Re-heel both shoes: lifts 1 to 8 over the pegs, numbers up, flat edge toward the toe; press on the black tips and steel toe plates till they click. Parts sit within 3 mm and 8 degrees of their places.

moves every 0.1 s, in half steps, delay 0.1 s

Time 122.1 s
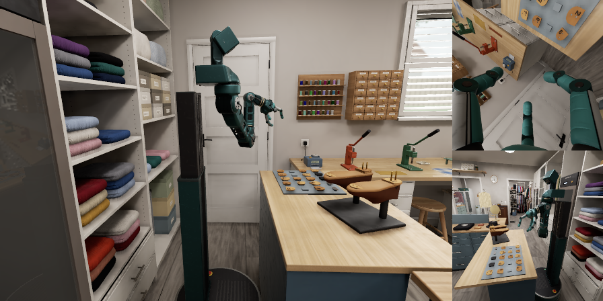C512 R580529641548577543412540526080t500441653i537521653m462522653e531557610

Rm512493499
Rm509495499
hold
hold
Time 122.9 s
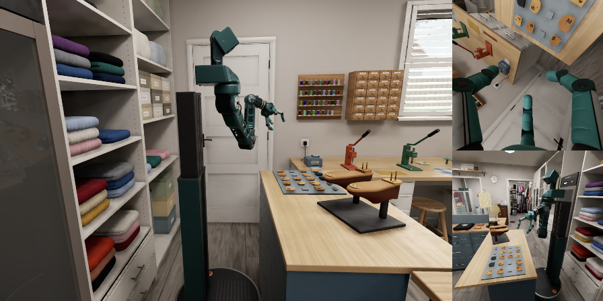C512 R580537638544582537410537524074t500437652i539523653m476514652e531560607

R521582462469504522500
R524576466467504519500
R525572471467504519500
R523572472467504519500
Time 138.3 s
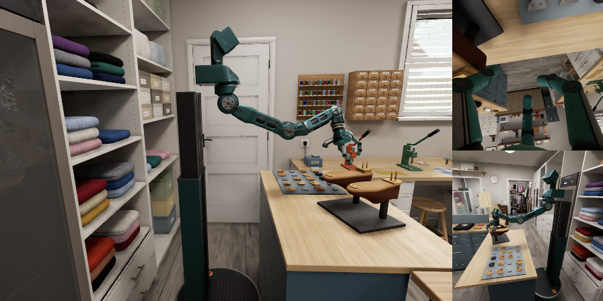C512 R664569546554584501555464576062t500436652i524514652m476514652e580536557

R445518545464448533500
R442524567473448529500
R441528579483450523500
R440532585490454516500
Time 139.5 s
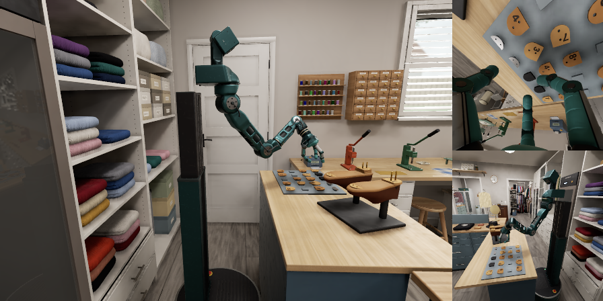C512 R630583585533594507462507592062t500436652i524514652m476514652e553566575

hold
R502500500500500500500
R500500500
R498510500e500510500
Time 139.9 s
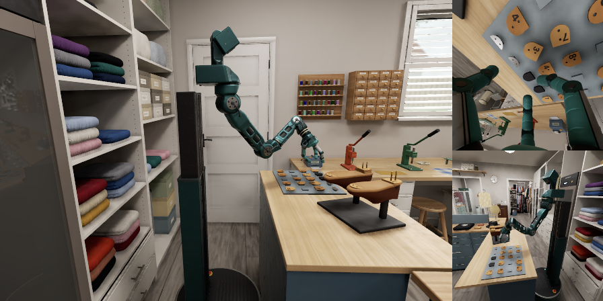C512 R630583585534594507462507592062t500436652i524514652m476514652e553566575

R498526500e500528500
R500542500e500542500
R502548500e500546500
R502546500e500544500
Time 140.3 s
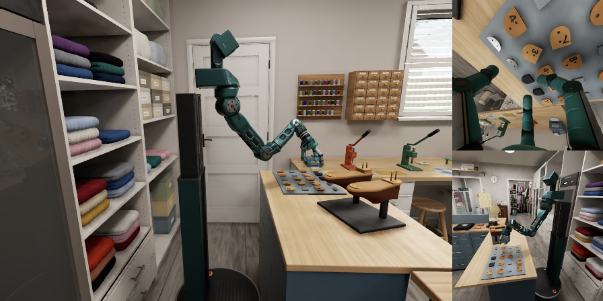C512 R630588585534594507462507592062t500436652i524514652m476514652e553571575

R500534500e502538500
R498516500
hold
hold
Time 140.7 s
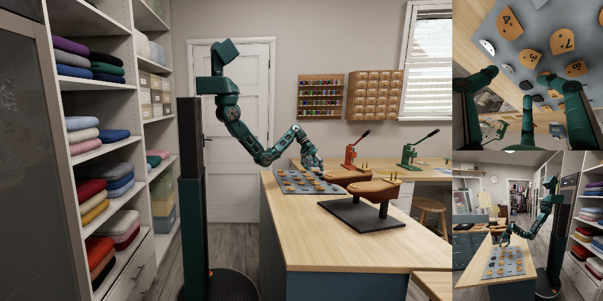C512 R630595585534594507462507592062t500436652i524514652m476514652e553578575

hold
hold
Rt500512500i501501500m497502500
Rt500514500
hold
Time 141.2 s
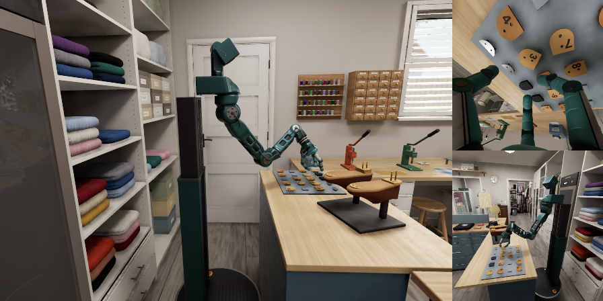C512 R630595585534594507462507592062t500436652i524514652m476514652e553578575

hold
hold
hold
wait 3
R502512517498494508500
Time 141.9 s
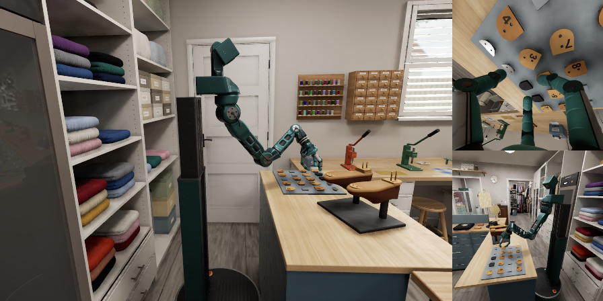C512 R630595585534594507462507592056t500450652i525514652m473515652e553578575

R504526536495486515500
R506532546491480523500
R506534548490478526500
R506532548490478526500
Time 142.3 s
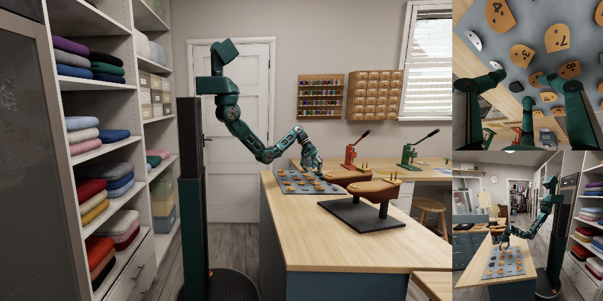C512 R630601593521598505452506587056t500450652i525514652m473515652e555575578

R504532548492478525500
R504532546493480523500
R503530542494484519500
R501518525
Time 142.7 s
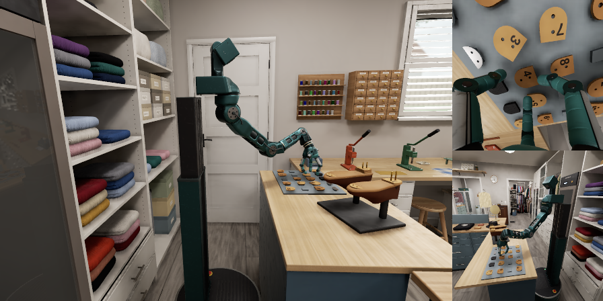C512 R631608602502600501438501579056t500450652i525514652m473515652e561566585

R500506510500498502500
hold
hold
hold
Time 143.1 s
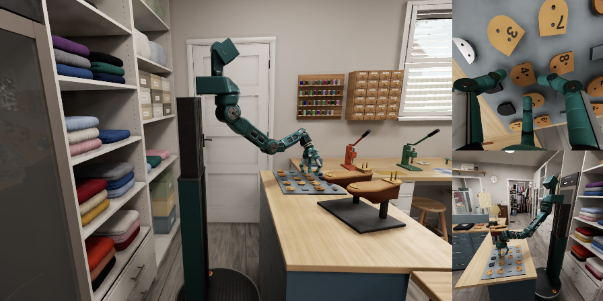C512 R631609605500600500437500577056t500450652i525514652m473515652e563563587

hold
R500526500
R500548498
R498548498
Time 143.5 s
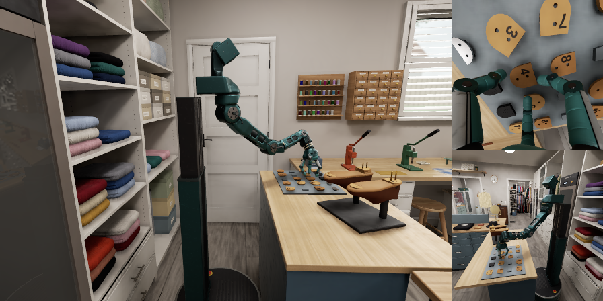C512 R631613605500600500437500577056t500450652i525514652m473515652e563563587

R500530500
R500514500
hold
hold
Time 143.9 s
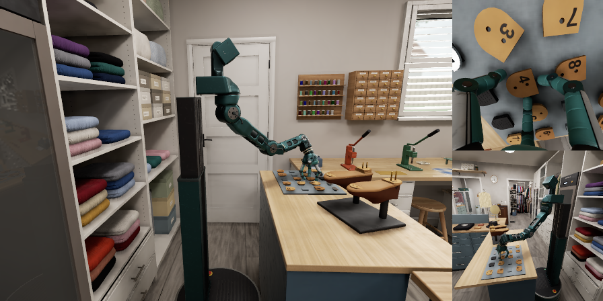C512 R631618605500600500437500577056t500450652i525514652m473515652e562564586

hold
Rt500508500i494496500m506496500
hold
Rt500506500
Rt500504500i496498500m505497500
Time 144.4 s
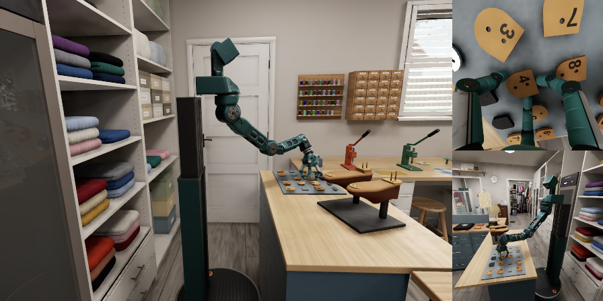C512 R631618604500600500437500577048t500455652i522513652m476514653e562565586

Rt500506500i494497499m507496499
Rt500508500i492495499m510494498
Rt500510499i490494497m511493496
Rt500511498i489494496m513493494
R500502500t500513497i488493494m513492493
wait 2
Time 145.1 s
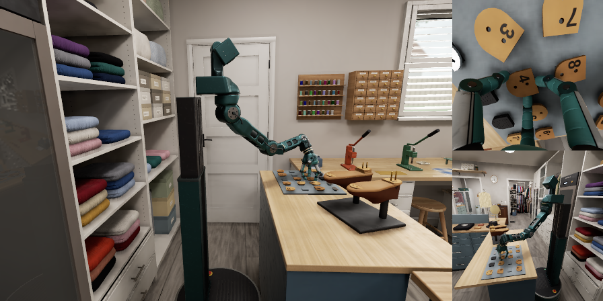C512 R631618605500600500437500577045t500456653i520512654m478513653e562565586

R501472494
R506444483500498500500
R516434456500496500500
R526442430500496502500
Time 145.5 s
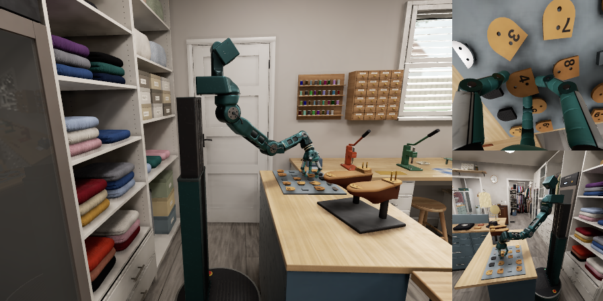C512 R632611602500600500436500577045t500456653i520512653m478513653e562564586

R531446415500494502500
R532446413500492500500
R532448413500492500500
R531448415500492500500
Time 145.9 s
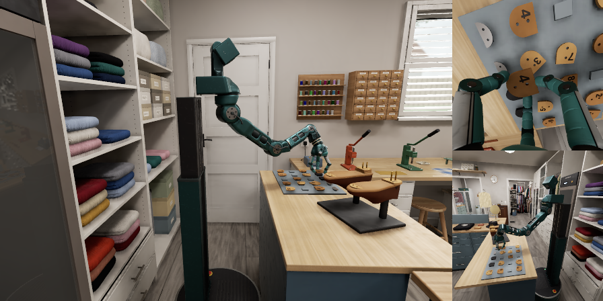C512 R637601587500600500433500574045t500456653i520512653m478513653e567563578

R531448415500490500500
R531450415498490500500
R532450413498490500500
R531448415500490500500
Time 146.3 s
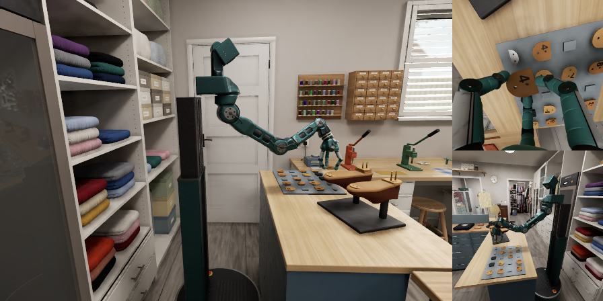C512 R644588567500600500428500569045t500456653i520512653m478513653e573559569

R531448415500490500500
R531448415500490500500
R531448415500490500500
R531448415500492498500
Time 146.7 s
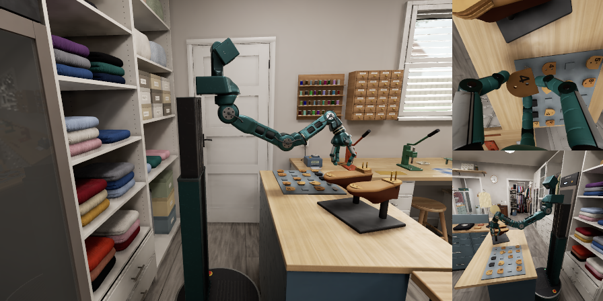C512 R651577549499600500423499563045t500456653i520512653m478513653e579552558

R529450414500492498500
R529450414498492500500
R528460422498494500500
R524472438
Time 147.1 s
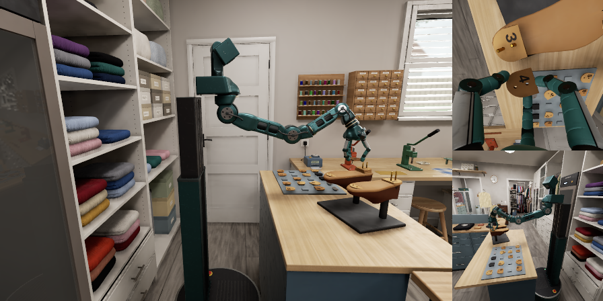C512 R657567530499600499419500559045t500456653i520512653m478513653e584540548

R514486464500498498500
R505494487
hold
hold
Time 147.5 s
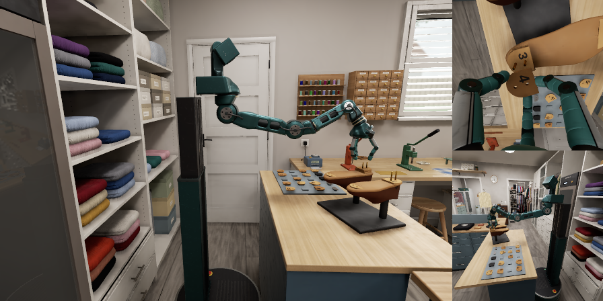C512 R660564524500600500418500557045t500456653i520512653m478513653e585533542

hold
R502504472500500502500
R503508448497500503500
R504510456
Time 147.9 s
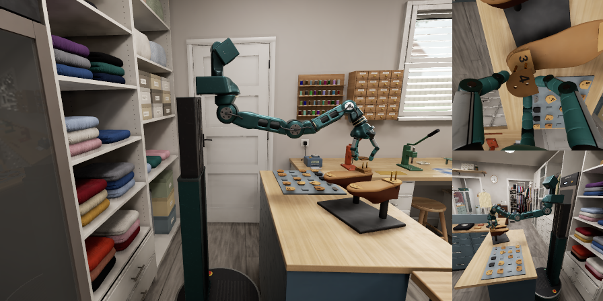C512 R660565520499600499418500558045t500456653i520512653m478513653e585532541

R502510484
R500508500
R499508504
R500510502
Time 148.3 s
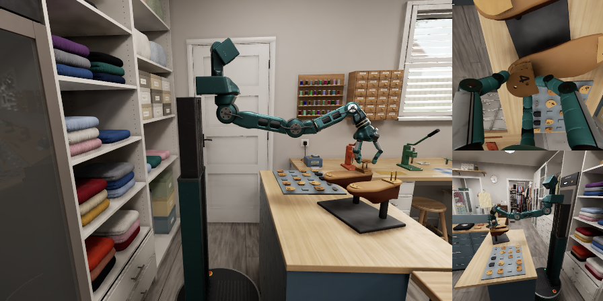C512 R660567516499600498418500558045t500456653i520512653m478513653e585530539

R500510500
R500508498
hold
hold
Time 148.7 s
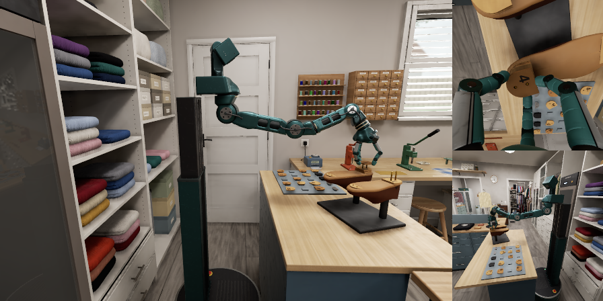C512 R660569516499600498418500557045t500456653i520512653m478513653e585532539

hold
R500508500
R500518500
R500524500
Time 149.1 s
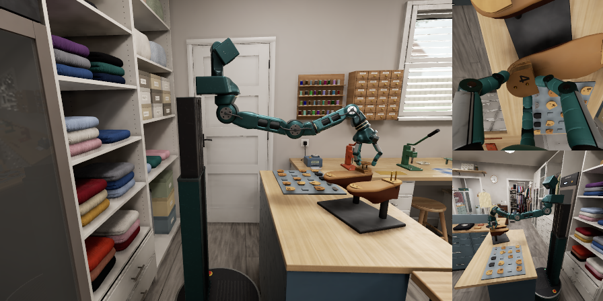C512 R660570517499600498418500557045t500456653i520512653m478513653e585532539

R500522500
R500518500
R500512500
R500508500
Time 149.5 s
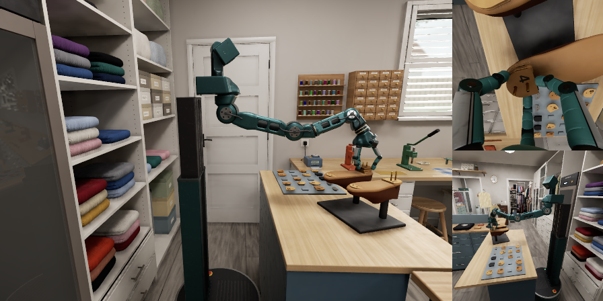C512 R661574517499600498418500557045t500456653i520512653m478513653e584534539

Rt500503499i498499498m502499499
Rt500504498i497498497m504498499
Rt500506498i495497497m505497499
Rt500497499i507504499m493504500
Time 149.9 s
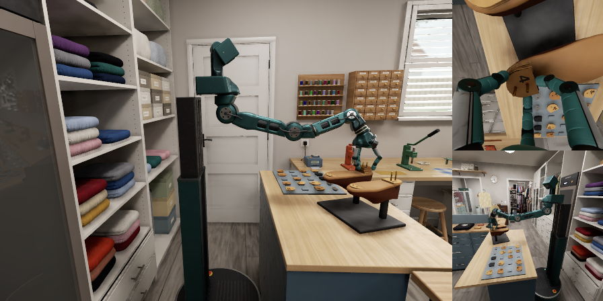C512 R661574517499600498418500557046t500455652i521512652m477513653e584535539

Rt500491500i511506500m490506499
Rt500486500i511507500
Rt500491501i513508501m489506499
Rt500500501i512507500m492505500
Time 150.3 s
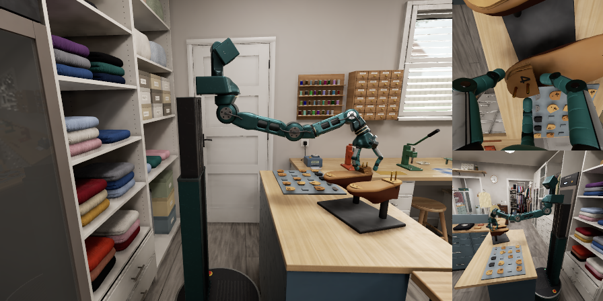C512 R661575516499600498418500557064t500448652i529517652m470517652e584535539

Rt500505500i508505500m495503500
Rt500505500
Rt500503500
hold
hold
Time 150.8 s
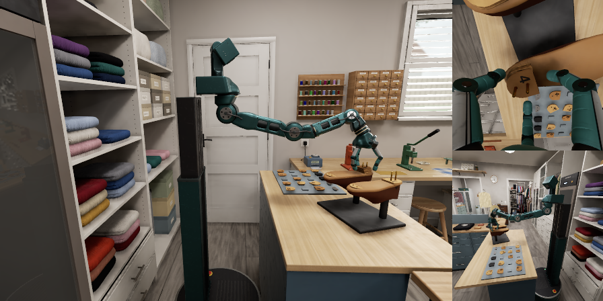C512 R661575516499600498418500557076t500449653i540523652m463521652e584535539

R500468502
R498440508502502502500
R492436537503514503500
R482458570507530508500
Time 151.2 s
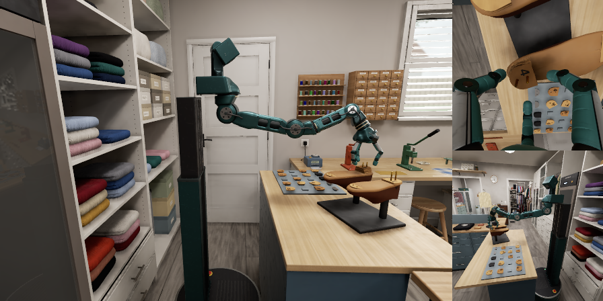C512 R660567518498600499419499559076t500450653i540523652m463521652e585531539

R477492593508542510500
R476520597510550510500
R476538597511554513500
R475542593513558515500
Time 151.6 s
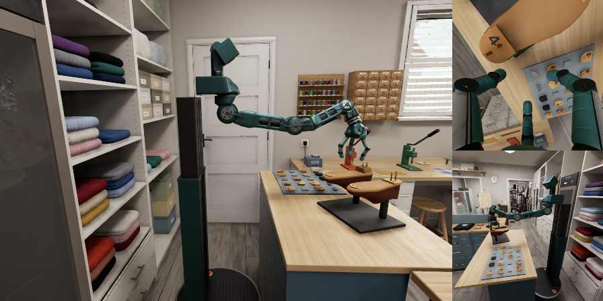C512 R655567537493599507442490581076t500450653i540523652m463521652e587529548

R468542589515564516500
R462540586515566514500
R474542588517566506500
R490544590518564500500
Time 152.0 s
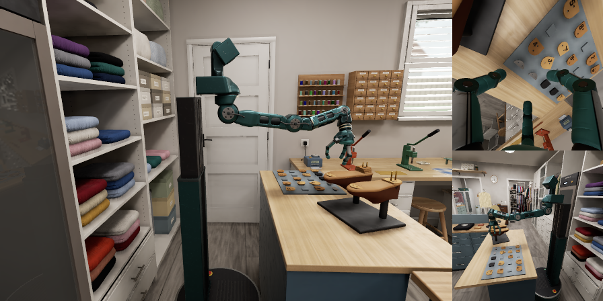C512 R649575556490597522485476596076t500450653i540523652m463521652e587526557

R507546590524564493500
R521544591527562490500
R523542589528562492500
R519534588531562497500
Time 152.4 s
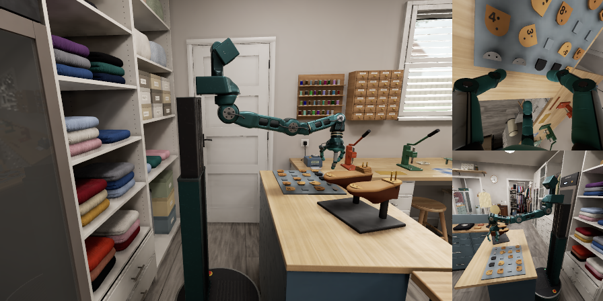C512 R652585576509592539526460588076t500450653i540523652m463522652e586532562

R509532588533564501500
R503530587533564507500
R491532586531562517500
R481534584530560523500
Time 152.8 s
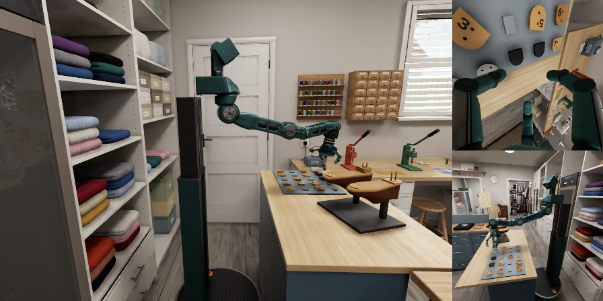C512 R654591595527582551562445556076t500450653i540523652m463522652e584537565

R469538585526556528500
R460540585522552531500
R449540583515544532500
R440538575512534529500
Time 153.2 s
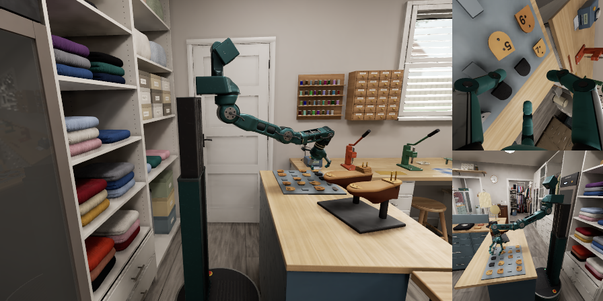C512 R647600613531579553588455517076t500450653i540523652m463522652e581544570

R438534558506522528500
R444528541501512525500
R467514519499504514500
R487506505
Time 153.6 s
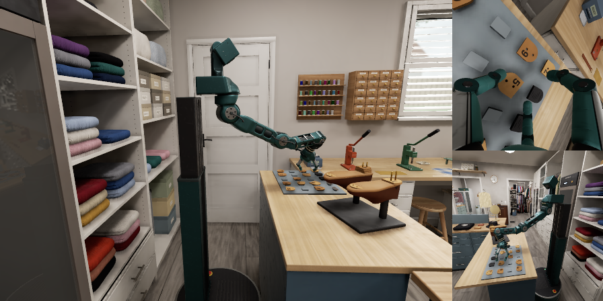C512 R634606625523583551596472502076t500450653i540523652m463522652e575552576

hold
hold
Rt500508500
hold
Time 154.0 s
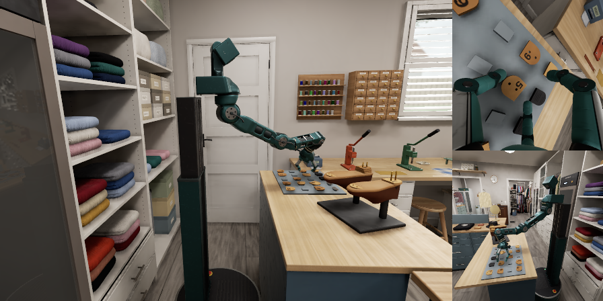C512 R634606625523583551596472503076t500450653i540523652m463522652e574553576

hold
hold
hold
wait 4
R502526502
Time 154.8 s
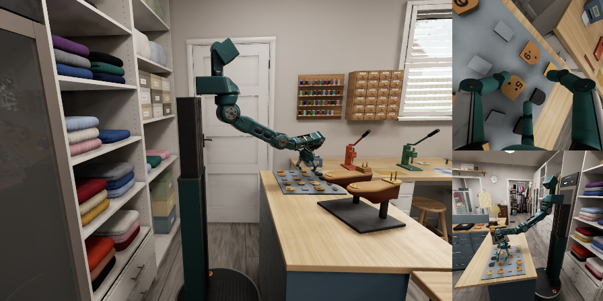C512 R634606625523583551596472503071t500457653i540523652m463522652e575553576

R502548502
R500548502
R500530500500498500500
R500514500
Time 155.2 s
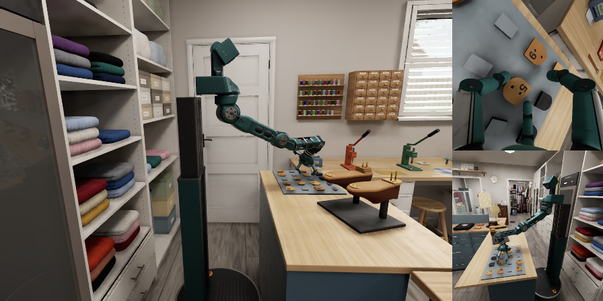C512 R634614625523583551596472503071t500457653i540523652m463522652e575551576

R500504500500500500500
hold
hold
Rt500509500m507496501
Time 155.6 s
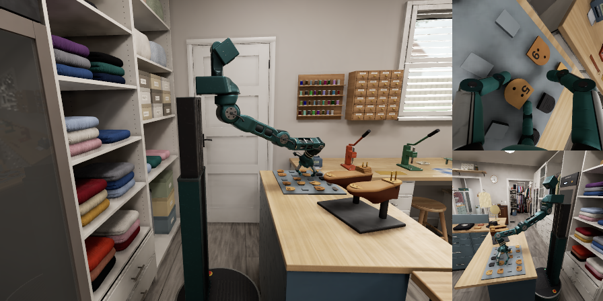C512 R634615625522583551596472503071t500458653i540523652m463522652e576549577

Rt500512499
hold
Rm505497499
R500500500t500505499m509495498
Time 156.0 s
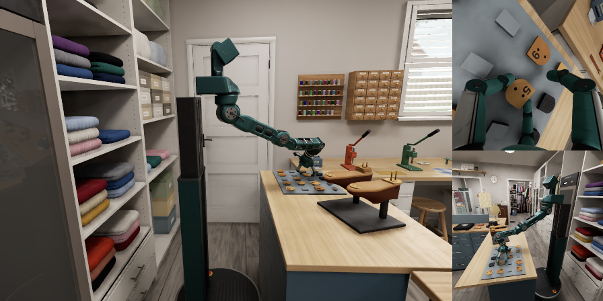C512 R634615625522583551596472503063t500465653i540523652m466520653e576549577

Rm512493497
Rm515491496
Rm517490495
Rm517490494
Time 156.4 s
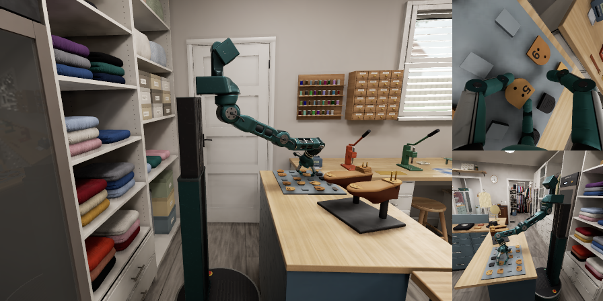C512 R634616625522583551596472503063t500464653i540523652m468518653e576550577

hold
hold
R510472494501506496500
R521444486504514493500
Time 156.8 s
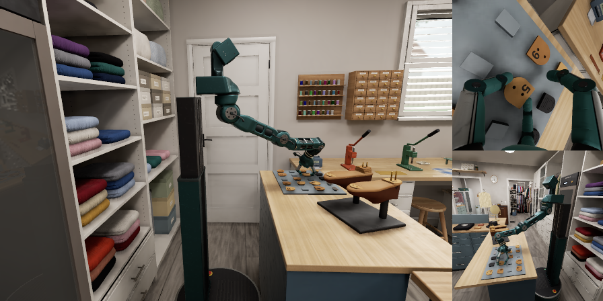C512 R634615625523583551596472503062t500461653i540523652m471517652e576549577

R539436464507530489500
R548440439509546486500
R545444418510556490500
R532446411511562494500
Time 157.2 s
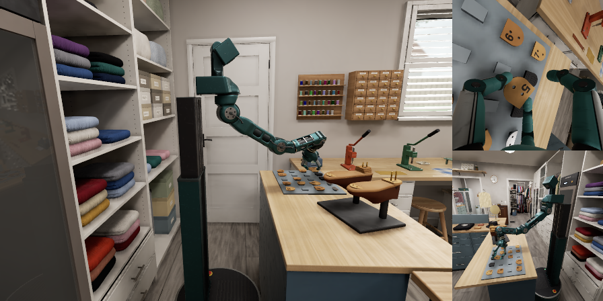C512 R643602616542578547591465478062t500461654i540523652m471517652e572559571

R519450404510566500500
R505454403507568506500
R497458401504570509500
R494464400501572513500
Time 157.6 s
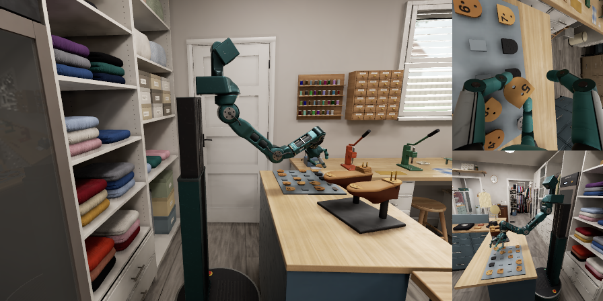C512 R647591595559577526570468436062t500461654i540523652m471517652e566569562

R494470400499574514500
R495472405497574514500
R500472410496574509500
R505468415497574505500
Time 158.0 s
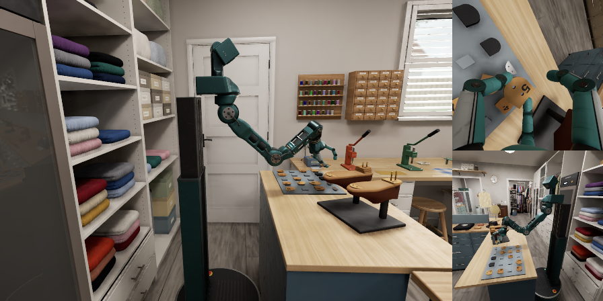C512 R645585573557582494530473409062t500461654i540523652m471517652e564572557

R512464417499574504500
R516462418500574502500
R519462414500576500500
R522462413498574500500
